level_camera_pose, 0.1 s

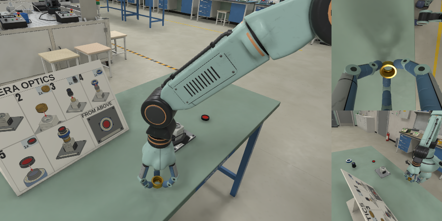R 0 501 404, -1 100 1, 10 1 -99, 29, tips 0 -19 146, 21 12 146, -21 12 146. Base. Camera 551, 3 54 84, 100 -5 0
R500625351499600501510501401029t500500500i500500500m500500500 B500500500

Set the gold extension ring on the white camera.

R503621362499600501516501401014t500510496i487493494m513493494
